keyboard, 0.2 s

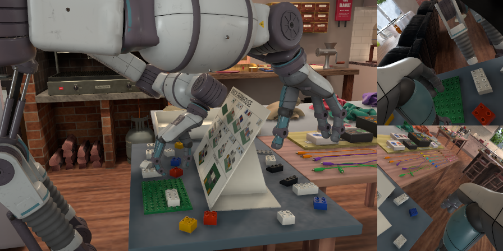R 245 211 684, 1 100 0, 91 -1 41, 119, tips 21 -14 152, 30 130 154, 6 130 155. L -50 380 946, 1 100 1, 86 -1 51, 55, tips 21 -20 153, 33 -96 155, 9 -96 155. Base. Camera 1224, 0 26 97, 100 2 0

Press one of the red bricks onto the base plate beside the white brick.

L> d1 w35 q7 x1
